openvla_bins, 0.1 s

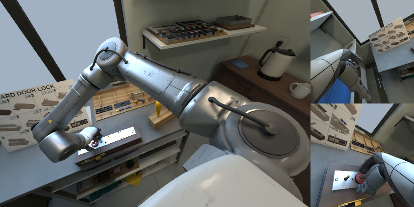R -308 199 617, 0 69 73, 13 -72 68, 43, tips 14 21 134, 26 80 135, 7 80 135, -11 45 67. L -618 227 50, 0 70 72, 63 56 -54, 104, tips 9 10 133, 25 -112 135, 7 -113 135, -11 -113 131. Base. Head -39 46. Camera 663, 0 -70 -72

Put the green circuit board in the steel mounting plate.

128 127 128 128 128 128 108 128 128 128 128 128 128 128 128 128 128 127 129 128 128 128 128 128 128 255 128 128 128 128 128 128 128 128 128 128 128 128 128 128 128 128 128
